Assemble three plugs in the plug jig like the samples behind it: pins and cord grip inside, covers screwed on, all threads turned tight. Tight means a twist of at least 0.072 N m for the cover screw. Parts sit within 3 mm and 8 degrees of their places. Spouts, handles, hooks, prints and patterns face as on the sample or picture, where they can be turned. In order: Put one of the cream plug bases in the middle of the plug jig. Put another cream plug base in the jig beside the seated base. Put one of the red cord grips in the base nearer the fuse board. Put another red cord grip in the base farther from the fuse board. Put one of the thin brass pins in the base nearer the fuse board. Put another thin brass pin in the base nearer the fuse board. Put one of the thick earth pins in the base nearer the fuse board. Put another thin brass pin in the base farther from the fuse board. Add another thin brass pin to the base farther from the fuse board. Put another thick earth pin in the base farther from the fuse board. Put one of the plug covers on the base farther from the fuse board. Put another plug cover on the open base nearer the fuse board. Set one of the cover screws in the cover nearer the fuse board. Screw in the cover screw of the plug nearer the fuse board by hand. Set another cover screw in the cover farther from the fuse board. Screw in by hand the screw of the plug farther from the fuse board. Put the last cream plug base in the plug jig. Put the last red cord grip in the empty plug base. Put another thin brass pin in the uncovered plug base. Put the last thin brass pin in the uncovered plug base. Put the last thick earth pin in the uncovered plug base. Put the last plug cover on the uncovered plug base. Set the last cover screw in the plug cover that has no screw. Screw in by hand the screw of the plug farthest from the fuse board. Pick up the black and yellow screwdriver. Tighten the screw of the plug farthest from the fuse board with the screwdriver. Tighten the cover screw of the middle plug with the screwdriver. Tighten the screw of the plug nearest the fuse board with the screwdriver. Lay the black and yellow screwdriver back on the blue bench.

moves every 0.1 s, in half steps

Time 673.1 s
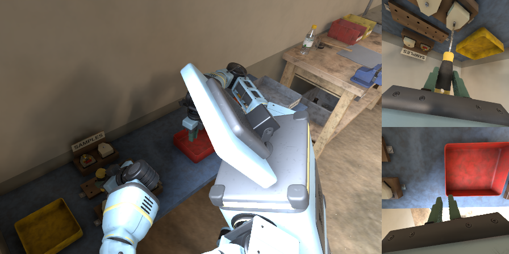C543 R516707454500600500559500581016e559663517 L439689385431563536454500411033e475649287

L500506500501512498500
L500506500501522498500
L500508500501530498500
L499508502501536498500e517514463
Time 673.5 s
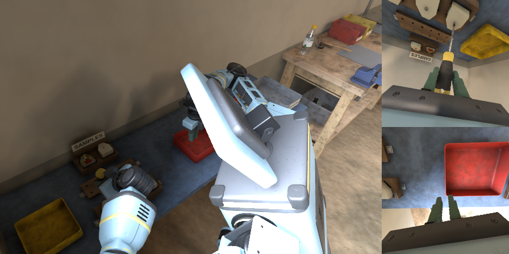C543 R516706454500600500559500581016e559663517 L439689385438562548439500421033e477651282

L499510502499538498500e517512463
L501510502498538499500e514512471
L501510502498540499500e514510473
L499512502499540498500e513508477
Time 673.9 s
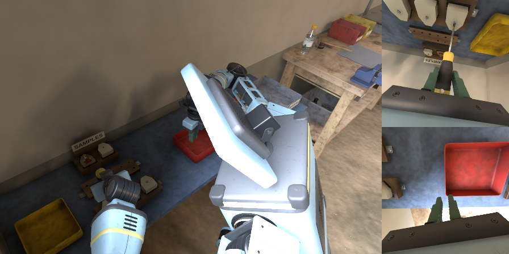C543 R516706454500600500559500581016e559663517 L440689385454563563419499442033e481653275

L500512500499538498500
L500510500501538498500
L499510502501538498500
L499508502500538500500
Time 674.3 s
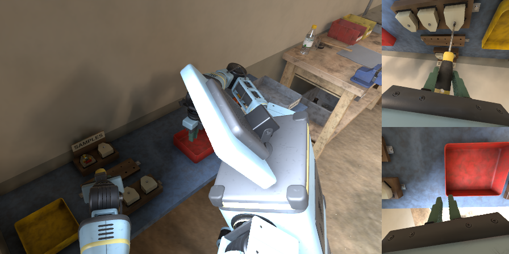C543 R516706454500600500559500581016e559664517 L440689385474563574406501466033e482656272

L502508501498540499500
L502508501500540500500
L502508501500534500500
L502508501500526500500
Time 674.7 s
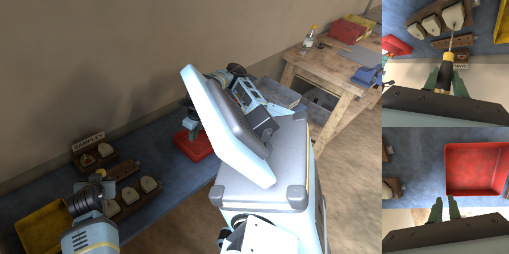C543 R516706454500600500559500581016e559664517 L440689385493563578400500491033e480661274

L499508502500516500500
L499508502
hold
hold
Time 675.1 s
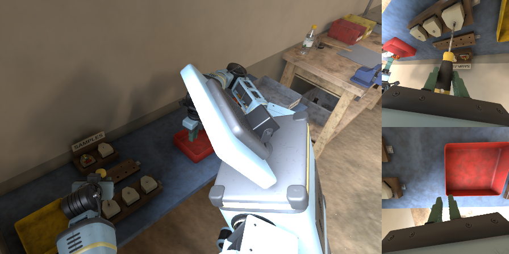C543 R516706454500600500559500581016e559664517 L440689385497563578400500496033e479662275

L499508502500512500500
L502508501500522500500
L502508501500530500500
L502508501500536500500
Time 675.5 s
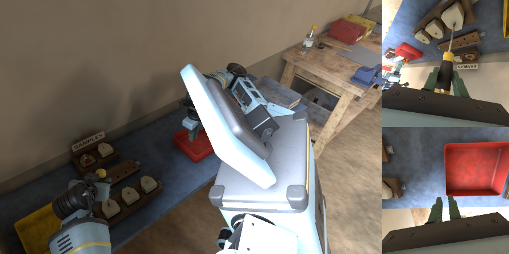C543 R516707454500600500559500581016e559664517 L440689385507563578400500509033e478664277

L501508502500540500500
L501508502500540500500e478508542
L502508501500540500500e479504544
L502508501500540500500
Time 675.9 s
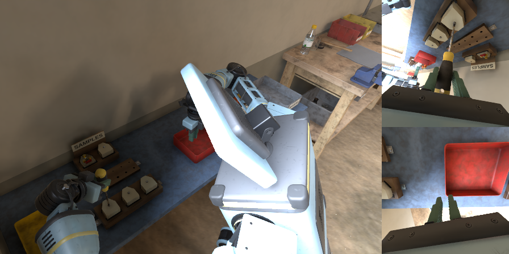C543 R516706454500600500559500581016e559663517 L441689385532563571408501540033e473665285

L502508501500540500500
L502508501502540501500
L502508501502540501500
L502508501502540501500
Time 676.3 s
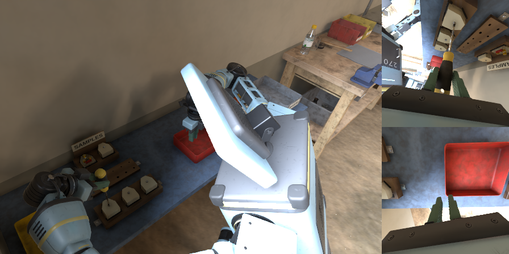C543 R516707454500600500559500581016e559663517 L441689385550563559423501564033e469666297

L502508501502540501500
L502508501502540501500
L502508501502536501500
L501508502502528501500
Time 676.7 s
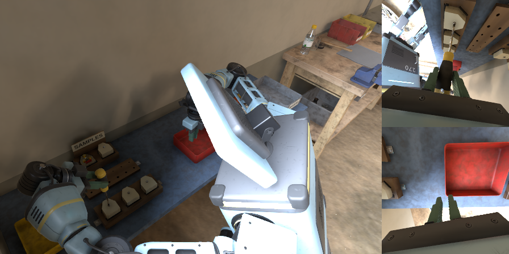C543 R516706454500600500559500581016e559663517 L441689385564563544443501582033e466666311

L501506502502516501500
hold
hold
L500502500502494501500
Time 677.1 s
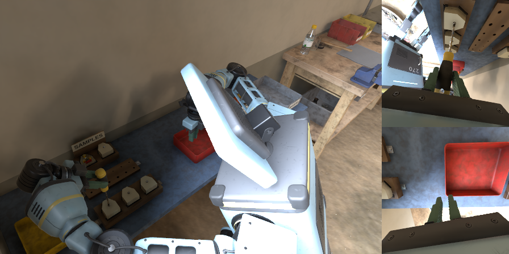C543 R516706454500600500559500581016e559663517 L441689385566563542446501584033e466666315

L500496500502484501500
L501484502502478501500
L505474505500474500500
L509478511500462500500e513486433
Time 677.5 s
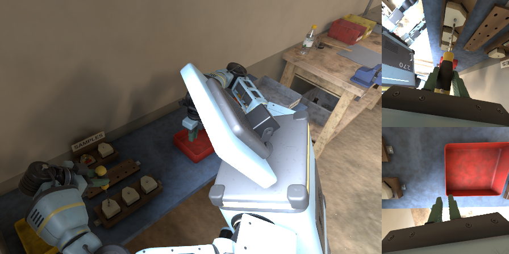C543 R516706454500600500559500581016e559663517 L442686386559563551434501575033e467665306

L513488514500446500500
L513494514500438500500
L513496514502438501500
L515498514500438500500
